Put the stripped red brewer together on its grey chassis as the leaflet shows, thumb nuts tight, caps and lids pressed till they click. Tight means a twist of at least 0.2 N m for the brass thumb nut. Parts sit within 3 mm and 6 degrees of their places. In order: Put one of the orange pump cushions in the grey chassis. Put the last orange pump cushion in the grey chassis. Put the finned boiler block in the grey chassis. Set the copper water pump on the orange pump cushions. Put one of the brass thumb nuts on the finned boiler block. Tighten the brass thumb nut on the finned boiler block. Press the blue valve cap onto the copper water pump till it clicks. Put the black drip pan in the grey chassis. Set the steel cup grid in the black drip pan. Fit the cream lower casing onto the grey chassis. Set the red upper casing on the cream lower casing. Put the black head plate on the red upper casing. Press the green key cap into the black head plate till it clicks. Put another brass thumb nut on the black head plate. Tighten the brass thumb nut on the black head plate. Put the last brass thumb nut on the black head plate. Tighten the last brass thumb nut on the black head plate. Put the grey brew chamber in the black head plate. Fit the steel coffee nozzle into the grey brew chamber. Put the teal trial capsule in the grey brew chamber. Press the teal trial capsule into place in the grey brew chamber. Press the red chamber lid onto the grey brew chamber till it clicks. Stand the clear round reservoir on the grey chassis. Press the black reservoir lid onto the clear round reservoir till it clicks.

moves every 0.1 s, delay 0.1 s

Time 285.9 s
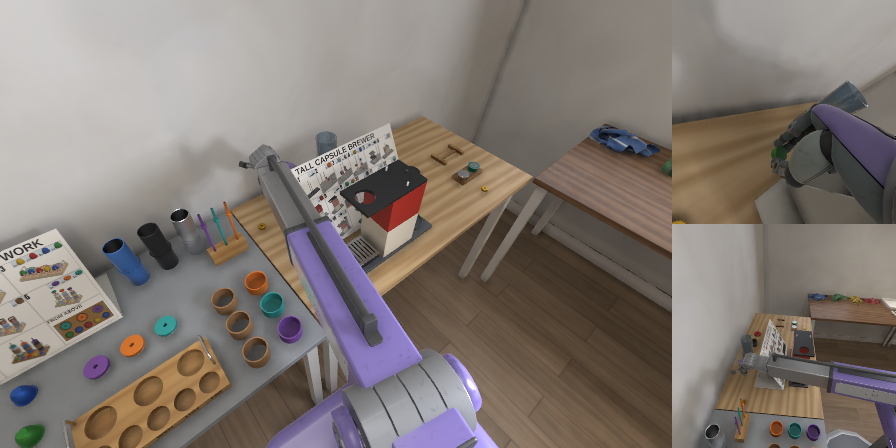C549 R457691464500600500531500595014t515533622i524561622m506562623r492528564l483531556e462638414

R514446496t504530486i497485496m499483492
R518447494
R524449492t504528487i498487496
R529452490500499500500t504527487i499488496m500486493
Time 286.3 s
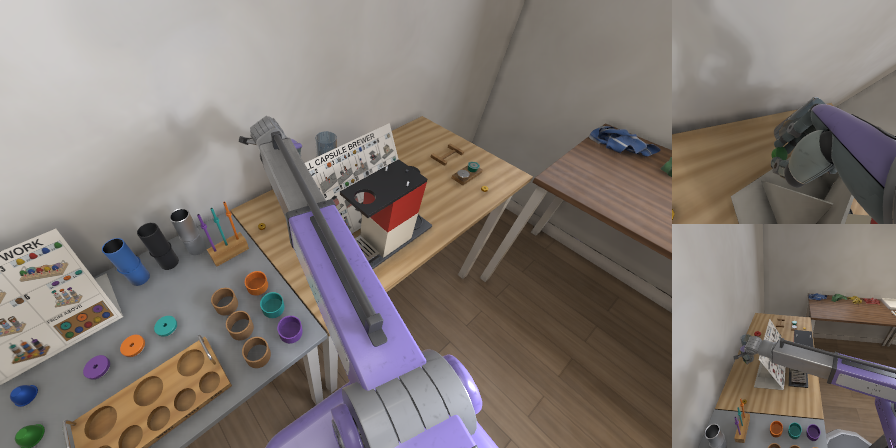C549 R464669462500600500530500595012t515533622i523559622m505561623r492529564l483531556e469619411

R533455489t504526489i498489497
R537459488500499500500t504524490i498490497m500487494
R542466487500499500500t503521491i498492498m501488495
R547473485499499500500t503520492m501489495
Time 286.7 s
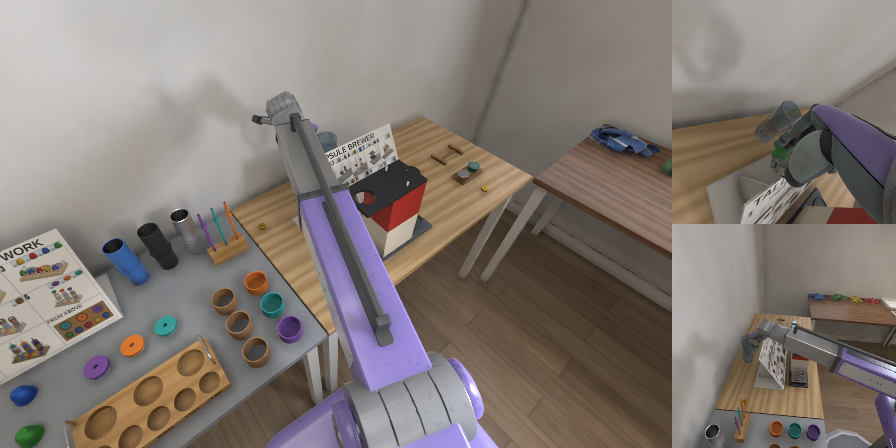C549 R479651457500600501528499596012t515533622i524559622m505561623r492529564l483531556e483605405

R550481484499499500500t503519492i498493498m500490495
R552486483500498499500t502518493i498494498m499490496
R552489483
R553489482500499500500t503520492i498492498m500489495
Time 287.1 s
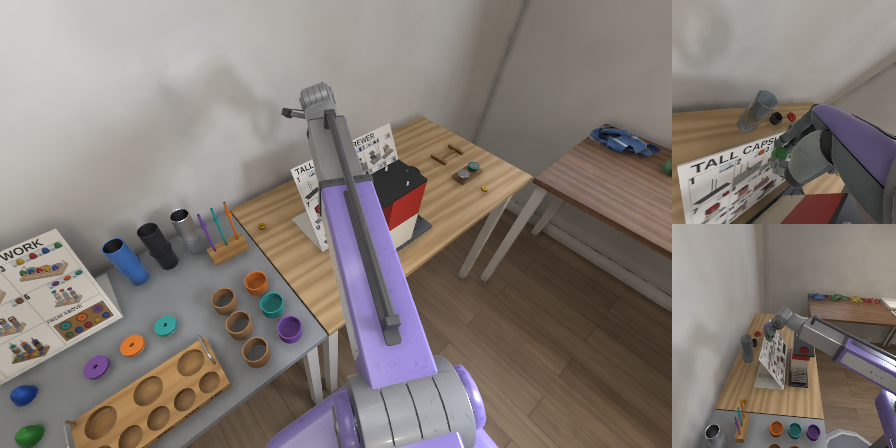C549 R498645451500600500526500597013t515533622i524560622m506562623r492529564l483531556e497600400

R553490482500499500500t503522491i498491497m500488494
R554490483500498500500t503523490i498490497m500487494
R554491483t503524490i498488497
R553492483500499499500t504530485i498485495m500483492
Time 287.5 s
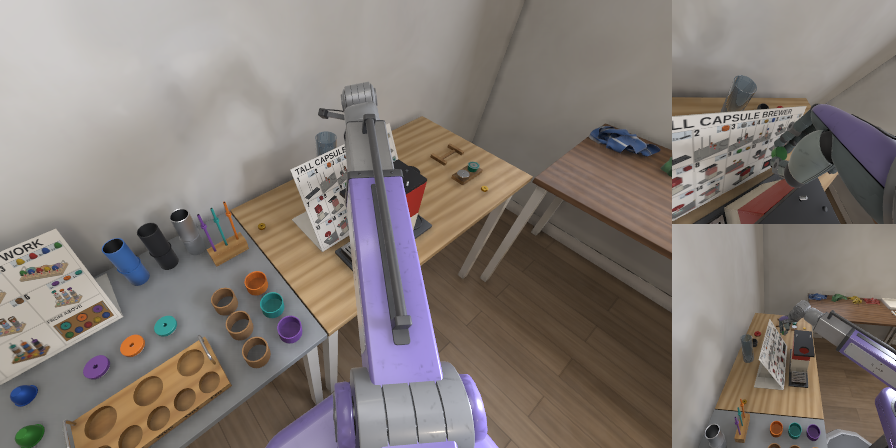C549 R523641443499600500523500597013t515533622i523561622m506562623r492529564l483531556e522597390

R553494482500499499500t504532484i498483495
R552498483500499499500t504530485i497485495
R549506484499499500500t504528487i497487496m497484493
R542513486499499500500t504524490i497492498m497487494
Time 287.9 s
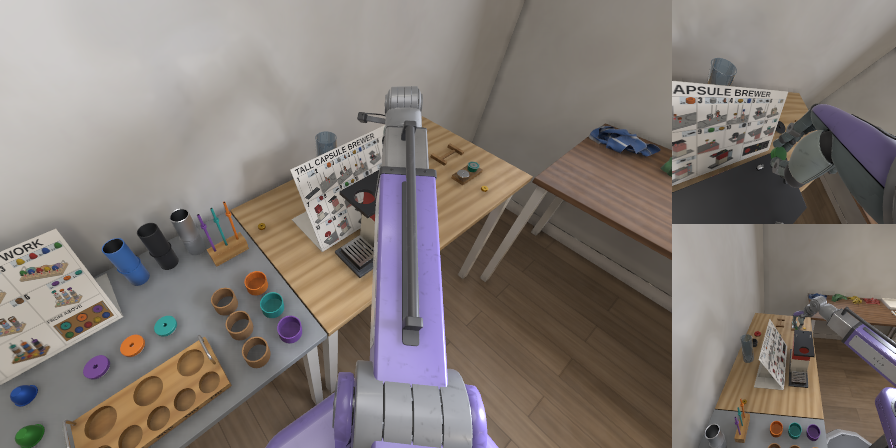C549 R543640436500600501522499598013t515532622i524559622m508562623r492529564l483531556e535596385

R528518491500499499500t504521492i498493498m498489495
R515518495t503518493i498495498m500490495
R506511498t503517494m500491496
hold
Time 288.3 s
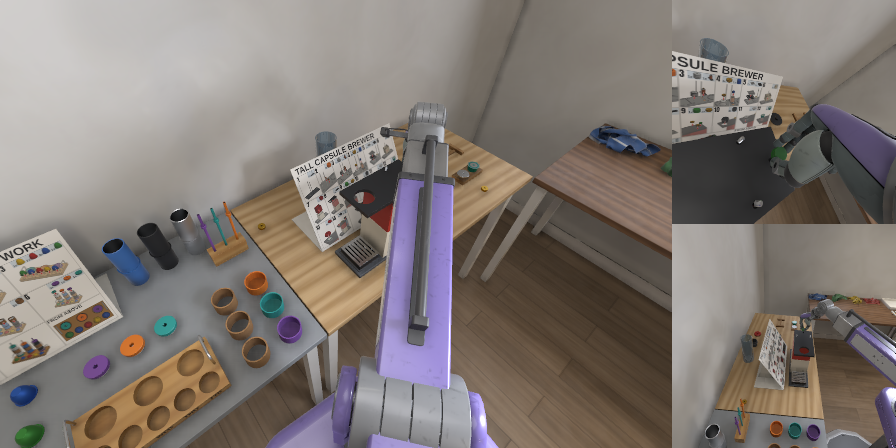C549 R554648433500600500521500598013t515532622i524560622m506562623r492529564l483531556e546602381

R500500499t503521492i498492498m499489495
Rt503522491
Rt503523491i498491498m499488495
Rt503524490
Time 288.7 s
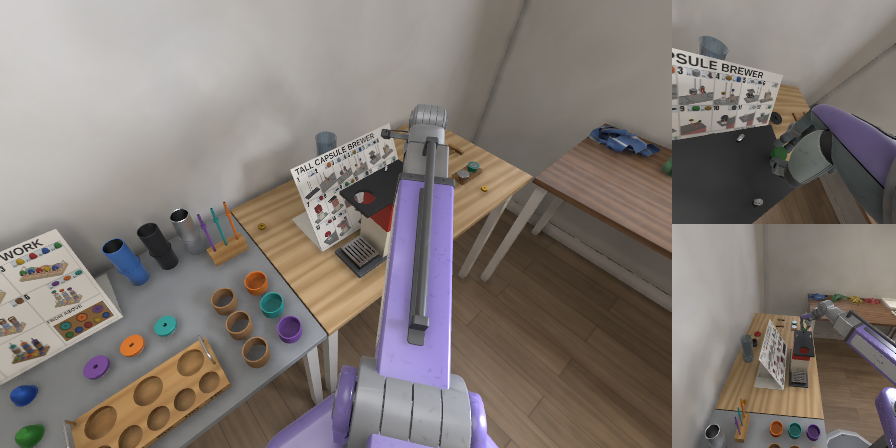C549 R554648433500600500521500598013t516532622i523560622m506561622r492529564l483531556e546602381

R499500500t503525489i498490497m500487494
hold
Ri498489497
Rt503526488i498487496m499486493
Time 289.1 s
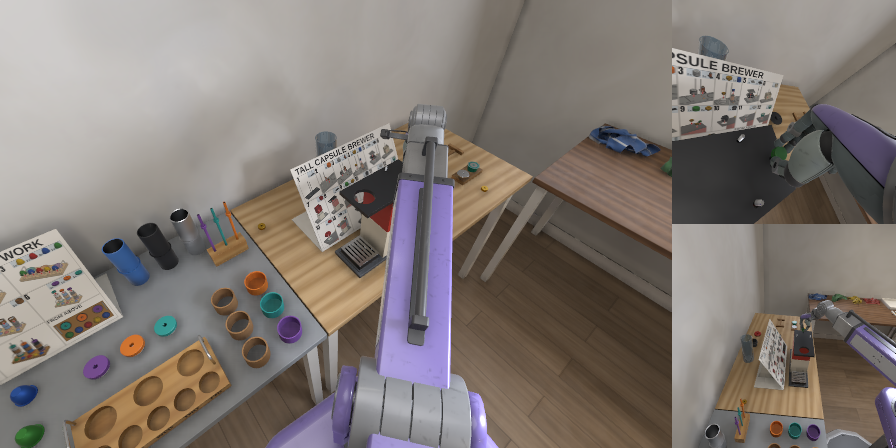C549 R553648433500600500521500598013t516533622i523561622m506561623r492529564l483531556e546602381

Rt503528487i498486496m499485493
Rt503527487
R500501499t502526488
R499503498
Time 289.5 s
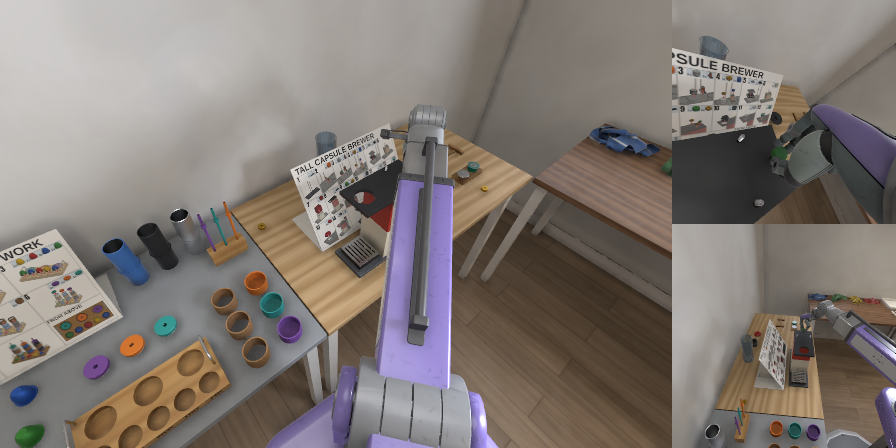C549 R553648433500600500521500598012t516533622i523560622m505561622r492529564l483531556e546603381

R499504498t501522491i498490498m501488495
R500504499t501517493i499493498m501491496
R500503499t501516494i499494498
R500503499m500491496
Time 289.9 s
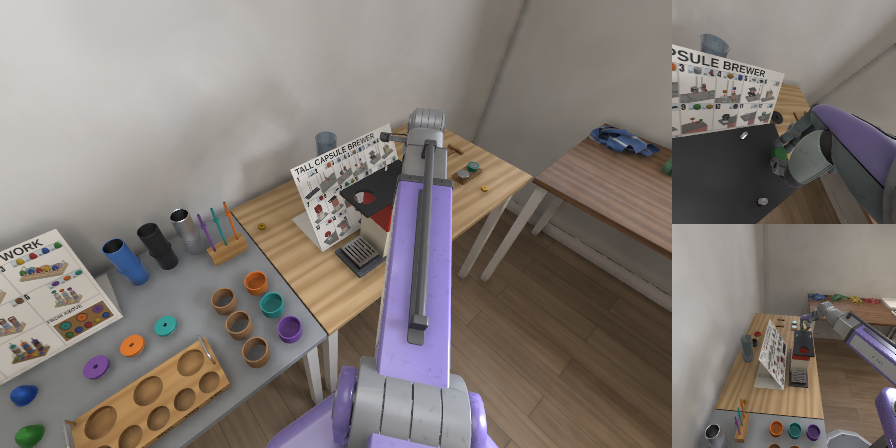C549 R553650433500600500521500598013t515532622i524560622m506561623r492529564l483531556e546604380

R500503499
R500503500i499495498
R500502500i499495499
Rt501518493i498493498m500490496
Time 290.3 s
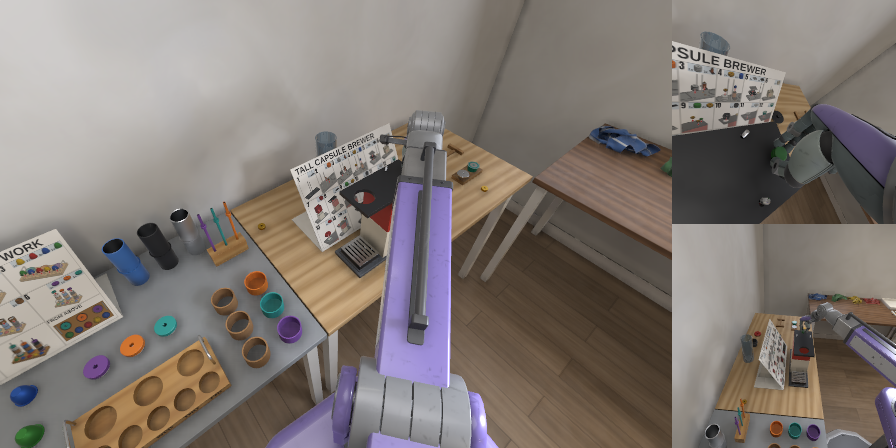C549 R553651433500600500521500598014t515532622i524561622m506562623r492529564l483531556e546605380

R500500499t502524490i498489497m500487494
Rt502525489i498488496m500486493
Rt503527488i498488496m499485493
R500501500t503528487i497488496
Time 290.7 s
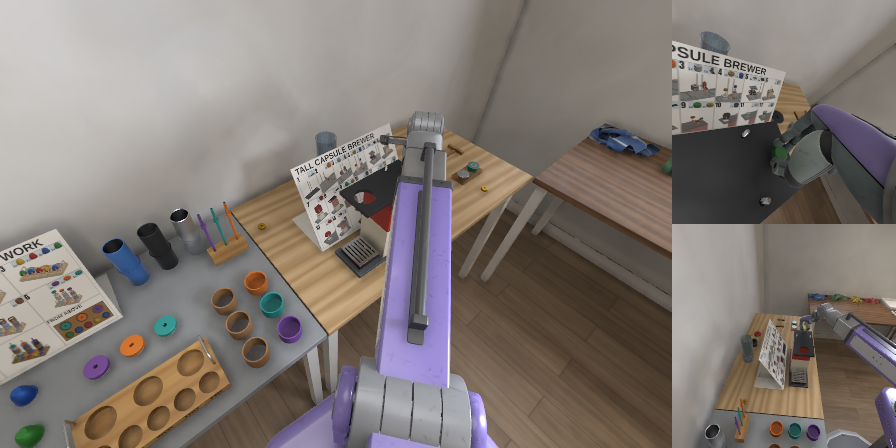C549 R553652433500600500521500598013t515533622i524560622m507562623r492529564l483531556e546605380

R500504500m499484493
R500505499t503530486i497486496m499483492
R500506499t504533484i498484495m499482491
R500506500t504532483m499481490
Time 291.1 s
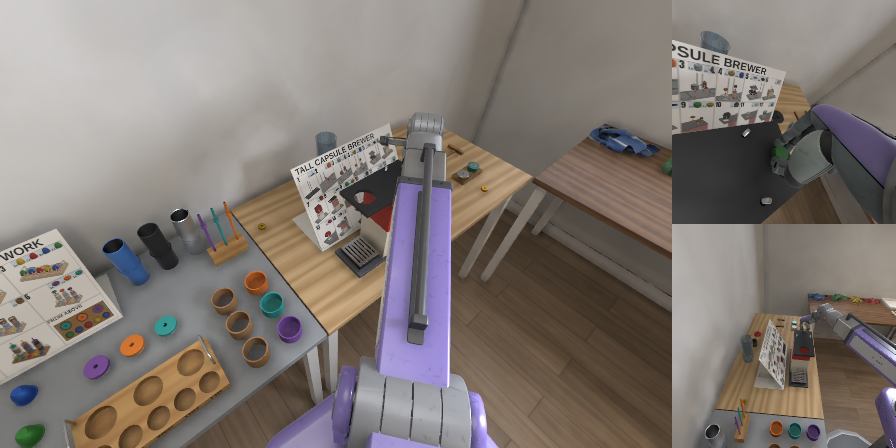C549 R553652433500600501521499598012t515534621i524560622m505562623r492529564l483531556e546606380

Rt504530485m500482491
R500505500t502527487i497487496m499484492
R499502500t501524489i496488496m498486493
R499500500t501522491i497490497m498487494
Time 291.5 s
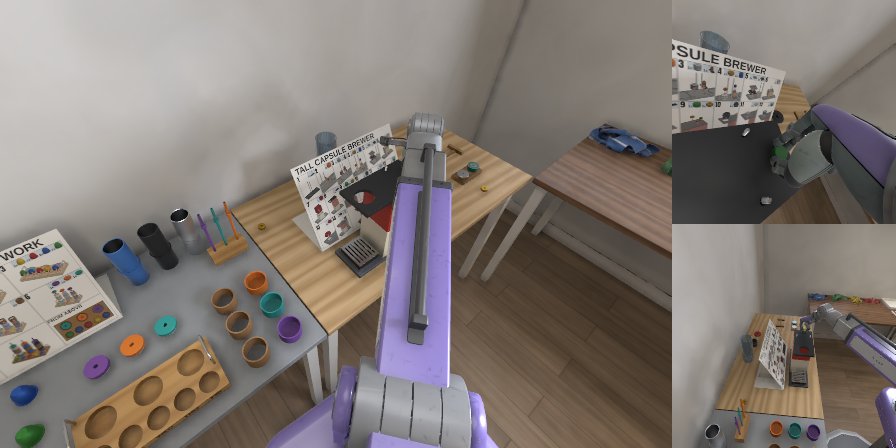C549 R553652433500600501521499598013t516533621i524560622m507562622r492529564l483531556e546606380

R499498500t501521492
R500497500t503528487i497486496m499483492
R500497500t504531484i497485495m499482491
R500497499
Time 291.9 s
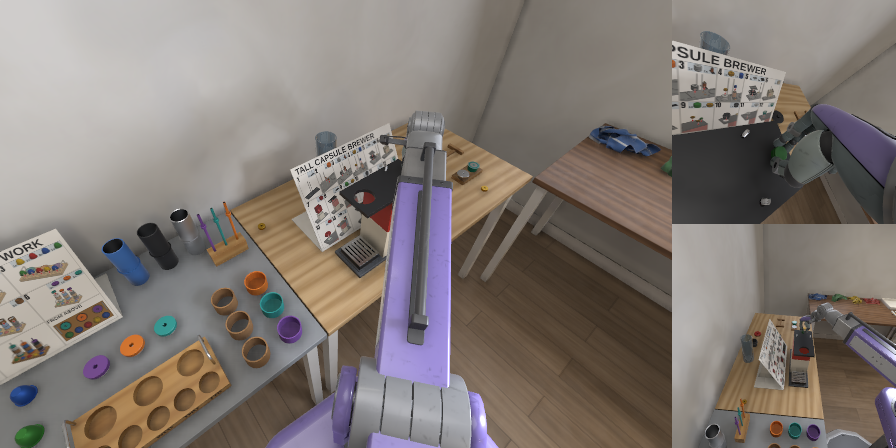C549 R553651433500600500521500598013t516533622i524560622m508562622r492529564l483531556e546605380

Rt503529487i497487496m497484493
Rt502527488i497488496
hold
hold
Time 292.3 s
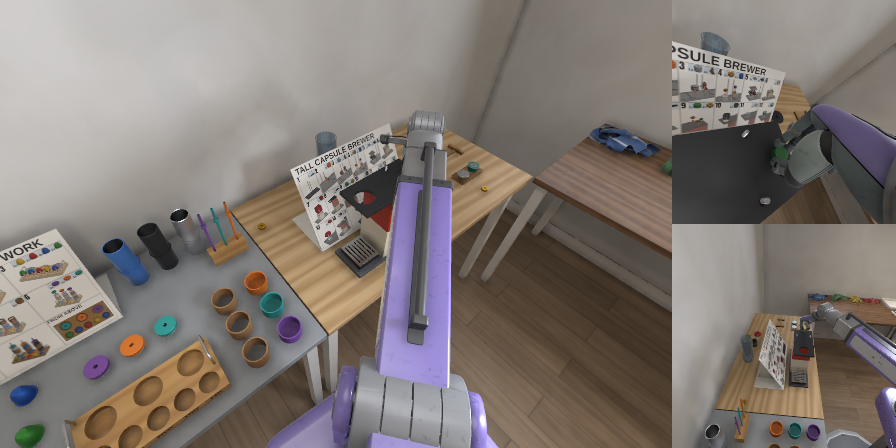C549 R553651433500600500521500598012t515533622i523560622m505561622r492529564l483531556e546605380

R500501500t502514495i499494499m501492497r500500499
R500502500t501500500i500500501m501500500r500500501l501500500
Rt500499500m500501500r499500500l499500500
R500501499i500501500r500500499l499500500
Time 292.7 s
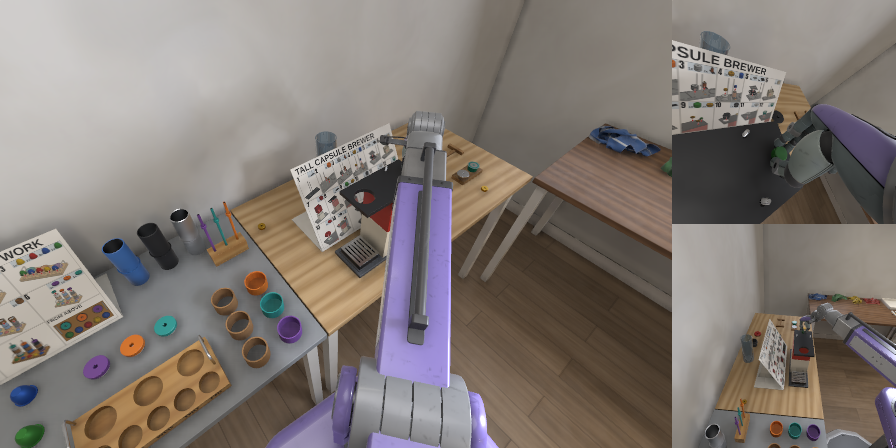C549 R553652433500600500521500598016t515531622i524561623m505563623r492529565l483531556e546606380

R500500499t500500499m500501500r500500499l500500501
R500499499t500499500i500501500l501500500
R500497499t500495500i500505500m500505500r500500501l501500501
R499493500t500492500i500512499m500510499r500501507l500500506
R497484500t500490500i500514500m501512500r500501506l500500510
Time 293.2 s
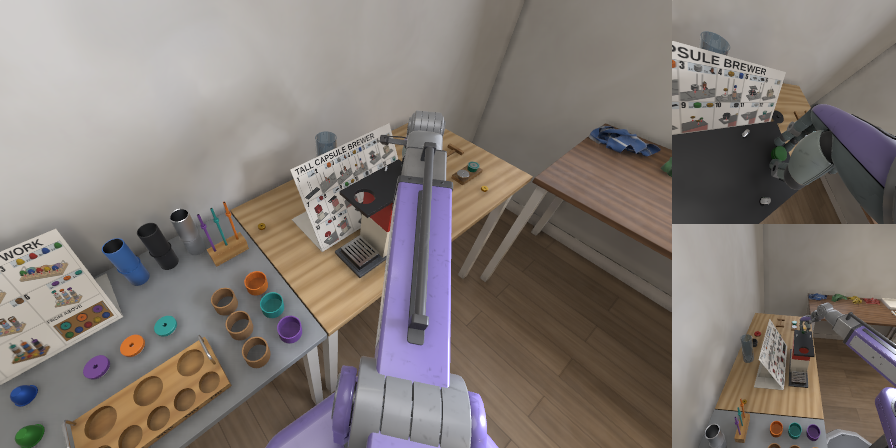C549 R553651432500600500521500598023t515528622i524565623m505567623r492529565l483531557e546605380

R492477500500498501500t500490500i500512500m501511500l500500506
R477480501500495501500t500491500i500508500m501508500r499501503l500500505
R460487502500492500500m500504500r499501503l500500505
R449496503500491500500r499501503
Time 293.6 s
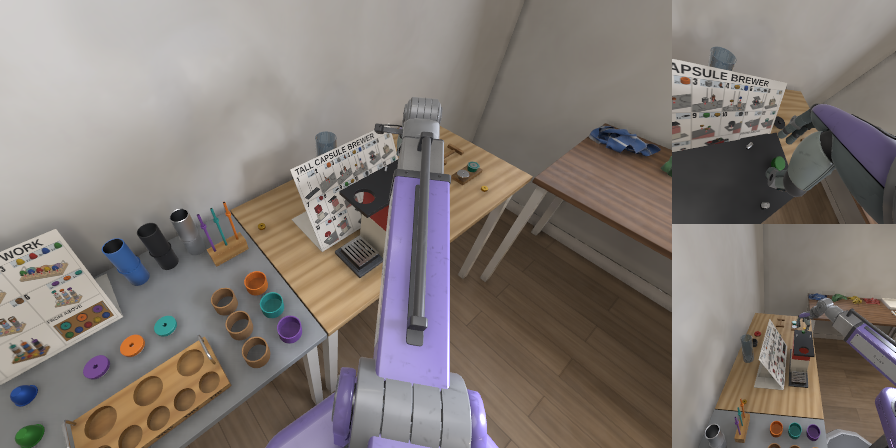C549 R546643433500600500516500599048t515516622i524580623m506580623r492530573l483531565e543599381

R445502503500490500500r500501503
R444505503500489500500r500501503l500501502
R444506503500489501500r500500502l500501502
R444506503500490501500
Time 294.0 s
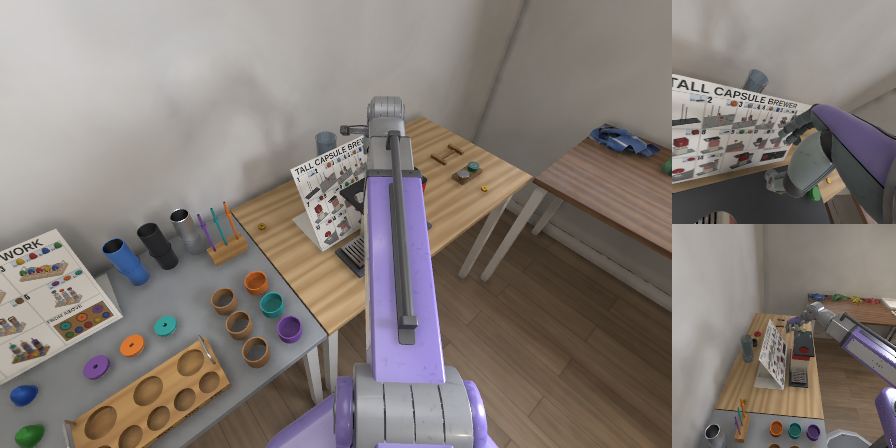C549 R523644435501600500501500600051t515515622i524581623m506581623r492531577l482531569e528599382

R445506503500490501500l500501502
R444506503500489501500
R444506503500489501500
R445506503500489501500
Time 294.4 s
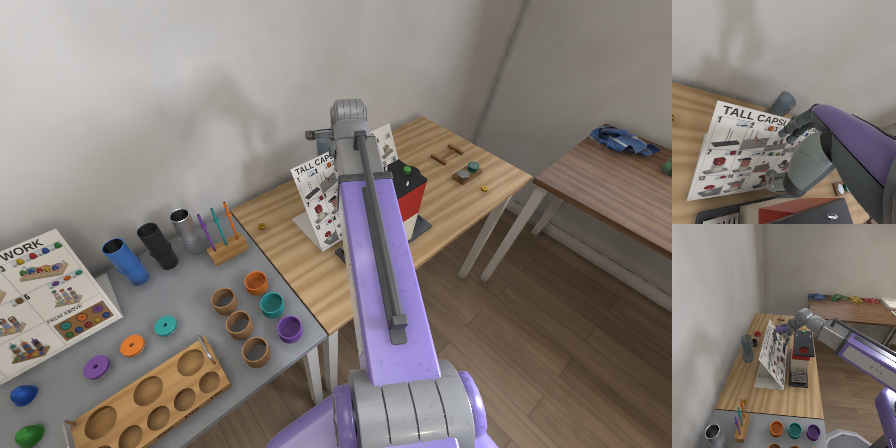C549 R496647436501600500484500599051t515514622i524581623m506581623r491531578l482532570e508602385

R445507503500489501500
R445508503500490501500
R446510503500490501500
R448516502500490501500
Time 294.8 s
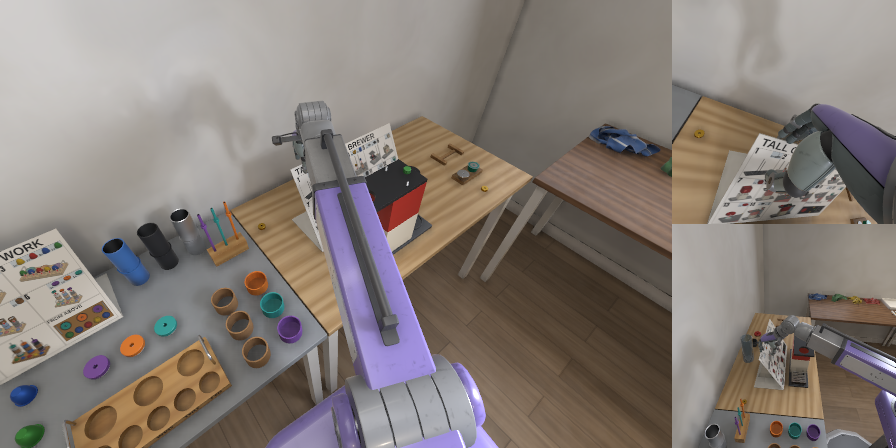C549 R475651438500600500471500596051t515514622i524581623m506581623r491531578l482532570e496604388

R452524502500491501500
R457532502501492501500
R462539502501493501500
R469545502500494501500
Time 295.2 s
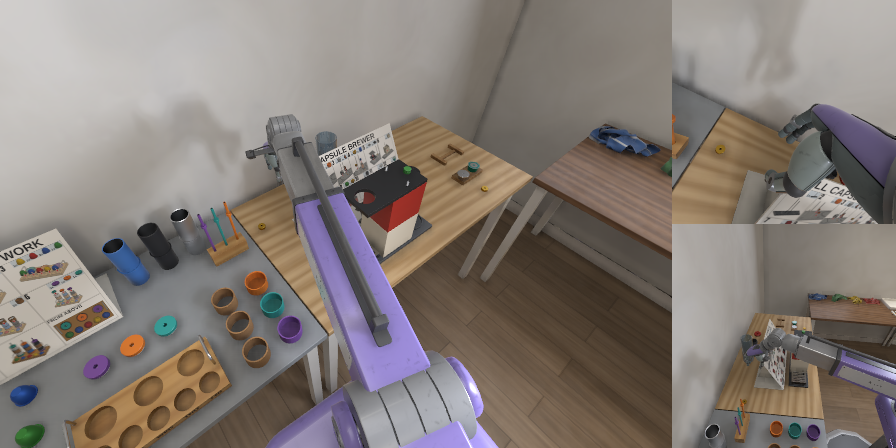C549 R453664439500600500457500590051t515514622i524581623m506581623r491531578l482532570e478616392

R476548502500495501500
R479552501500495501500
R482552500500496500500
R484553500500497500500
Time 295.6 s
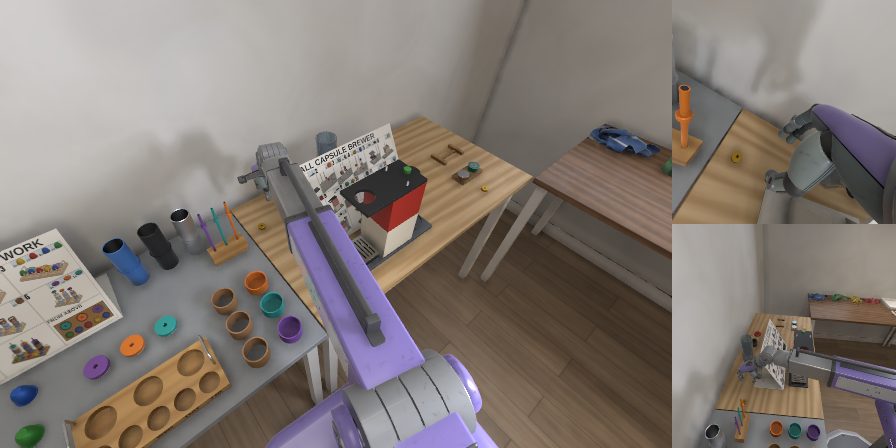C549 R443686440500600499451501587051t515514622i524581623m506581623r491531578l482532570e470634395

R485552500501497501500
R486549501501497501500
R487545501
R491535500500498500500
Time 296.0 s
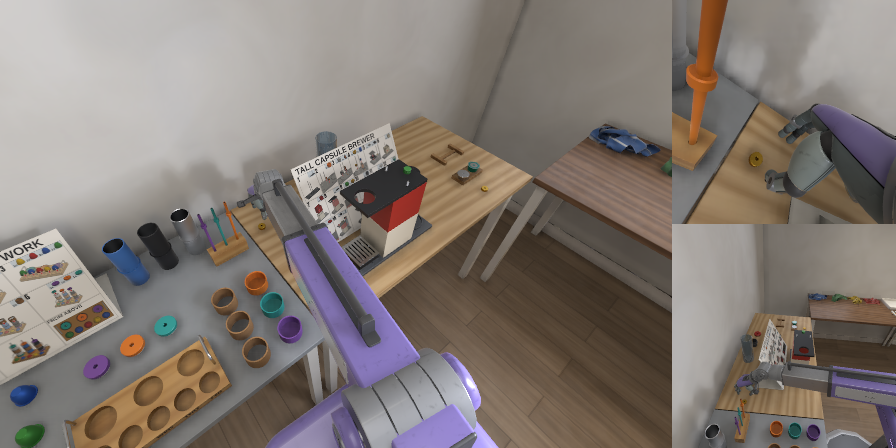C549 R437705440500600500448500585051t515514622i524581623m506581623r491531578l482532570e467648396

R496526499
R499514499
hold
hold
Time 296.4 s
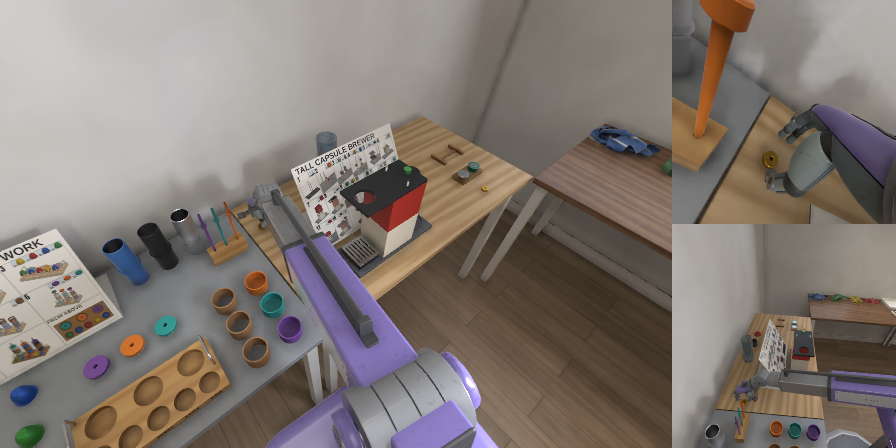C549 R435715440500600500446500584051t515514622i524581623m506581623r491531578l482532570e464658397

hold
hold
hold
R502499500
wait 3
R502508500t500503500i500496500m500497500
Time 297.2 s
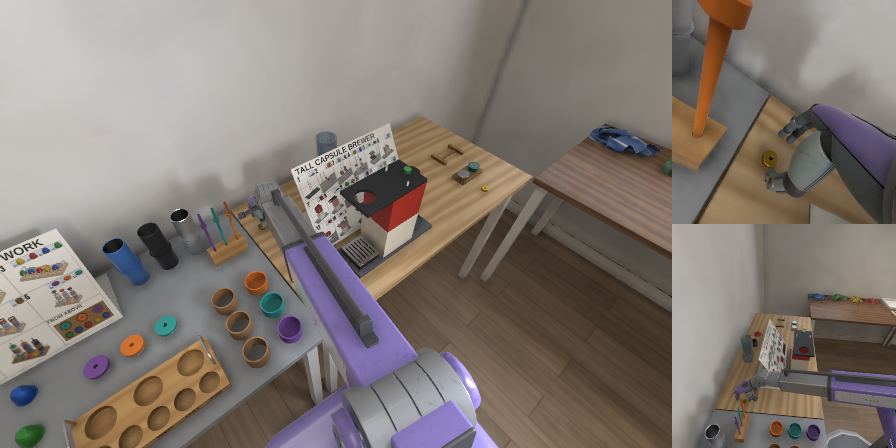C549 R435715440500600500447500584051t515514622i524581623m506581623r491531578l482532570e464658397

R502517500t500507500i500492500m500493500
R502518500t500510500i500490500m500490500
R501513500t500509500i500489500m500489500
R501509499t500506500i500489500m500489500
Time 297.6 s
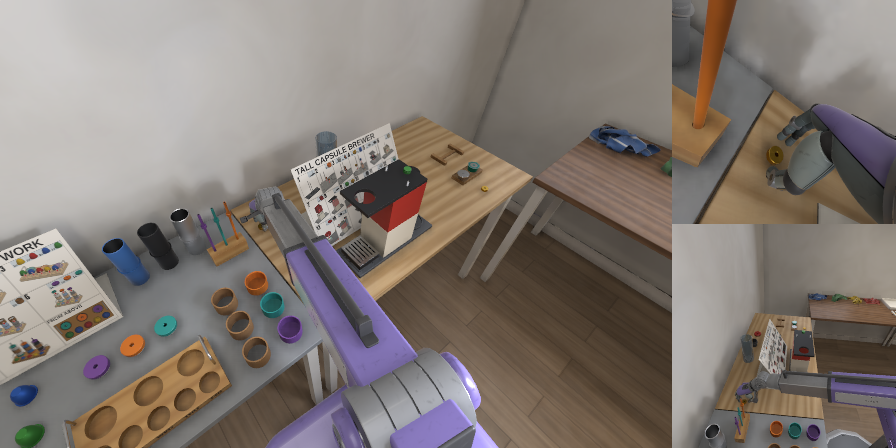C549 R436721441500600500447500584035t515522622i524572623m506572623r491531578l482532570e465664397

R501505499t500505500i500495500m500495500
Rt500507500i499500500m500495500
R500499500500501500500t500501500i500502500m500496500
R500499500t501507498i499493499m500495498r500500498l501500499
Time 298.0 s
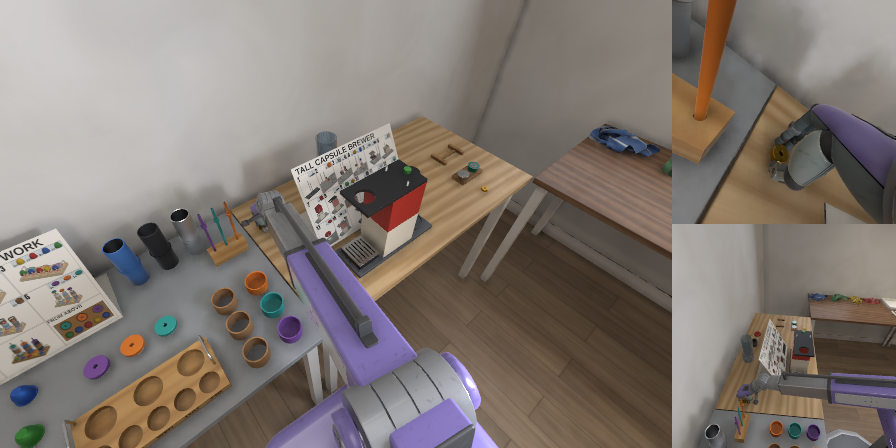C549 R436723440500600500447500585022t515528622i523566623m506565623r491531578l482532570e464666397

Rt501516494i499488498m500491496r500499496l501499497
Rt502523491i498486497m500488495l502499496
Rr500499496l502499496
Rt502521493i499489497r500499496l502500496
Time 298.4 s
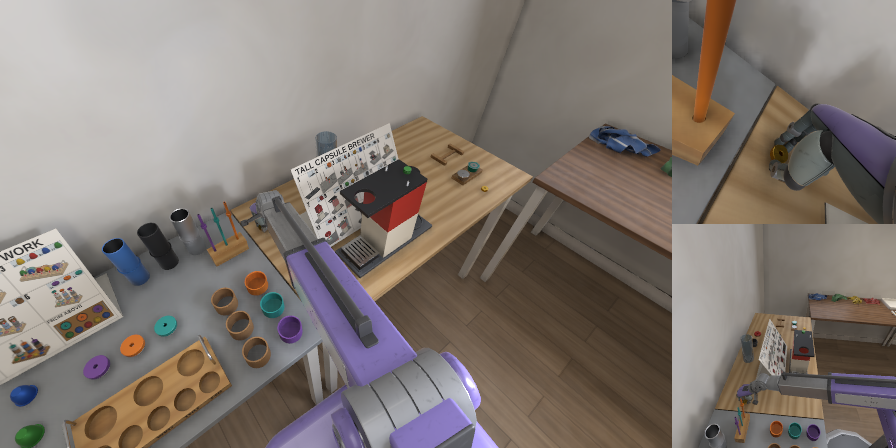C549 R436724440500600500447500585019t515528622i523562623m506562623r492530575l483531567e464666397

Rt501517494i499491498m499491497r500499496l501499496
Rt501518494r500499496l501499496
Rr500499496l501499496
Rr500499496
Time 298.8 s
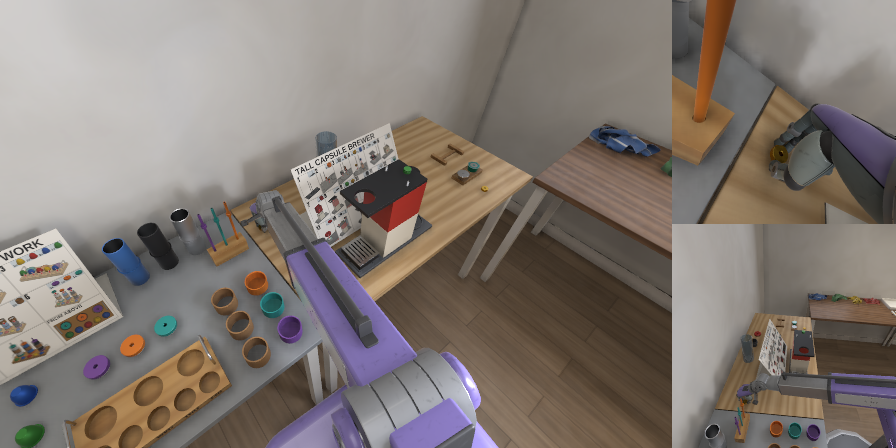C549 R436724440500600500447500585019t515528622i524562623m506562623r492529571l484530561e464666397

Rr500499496l500501498
R501497500r500499496
R501486499
R500473498500499500500r500500497l500501499
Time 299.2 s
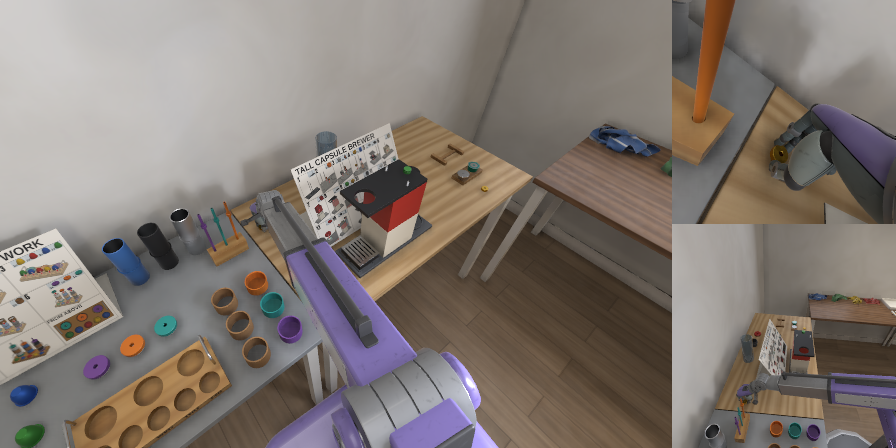C549 R436723440500600500447500585019t515528622i524562623m506562623r492528567l484530558e464666397

R498461496
R497452495500499500500
R496446494500498500500r500501498
R494444493500498500500t502521493i498490498m500490496r500501498
